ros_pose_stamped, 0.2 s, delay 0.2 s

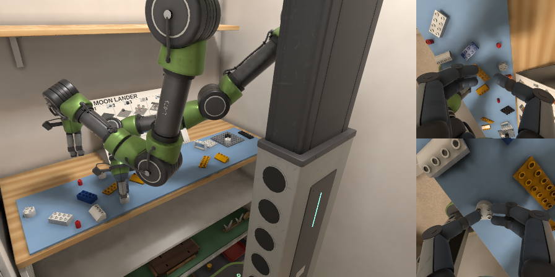R 354 299 30, 0 0 -100, 94 -35 0, 14, tips 0 -16 130, 12 16 131, -12 15 131. L 498 380 169, -1 -1 -100, 94 -35 0, 23, tips 0 21 129, 12 -19 130, -12 -19 131. Base. Camera -393 564 626, 68 -59 -44, -64 -76 3
right_pose: {position: {x: 0.3540, y: 0.2988, z: 0.0300}, orientation: {x: -0.822, y: -0.569, z: 0.002, w: 0.000}}
right_gripper: {position: 0.0144}
right_thumb: {thumb_x: 0.0000, thumb_y: -0.0160, thumb_z: 0.1297}
right_index: {index_x: 0.0115, index_y: 0.0158, index_z: 0.1310}
right_middle: {middle_x: -0.0115, middle_y: 0.0153, middle_z: 0.1308}
left_pose: {position: {x: 0.4983, y: 0.3805, z: 0.1692}, orientation: {x: 0.822, y: 0.570, z: -0.004, w: 0.001}}
left_gripper: {position: 0.0225}
left_thumb: {thumb_x: 0.0000, thumb_y: 0.0205, thumb_z: 0.1292}
left_index: {index_x: 0.0115, index_y: -0.0190, index_z: 0.1302}
left_middle: {middle_x: -0.0115, middle_y: -0.0192, middle_z: 0.1307}
base: {forward: 0.0000, left: 0.0000, turn_left: 0.000}

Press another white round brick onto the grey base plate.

right_pose: {position: {x: 0.3667, y: 0.2580, z: 0.0505}, orientation: {x: -0.775, y: -0.631, z: -0.008, w: 0.000}}
right_gripper: {position: 0.0000}
right_thumb: {thumb_x: 0.0000, thumb_y: -0.0110, thumb_z: 0.1274}
right_index: {index_x: 0.0115, index_y: 0.0117, index_z: 0.1290}
right_middle: {middle_x: -0.0115, middle_y: 0.0123, middle_z: 0.1296}
left_pose: {position: {x: 0.5064, y: 0.3670, z: 0.1568}, orientation: {x: 0.821, y: 0.571, z: -0.004, w: 0.001}}
left_gripper: {position: 0.0227}
left_thumb: {thumb_x: 0.0000, thumb_y: 0.0206, thumb_z: 0.1291}
left_index: {index_x: 0.0115, index_y: -0.0185, index_z: 0.1301}
left_middle: {middle_x: -0.0115, middle_y: -0.0195, middle_z: 0.1309}
base: {forward: 0.0001, left: 0.0000, turn_left: 0.000}
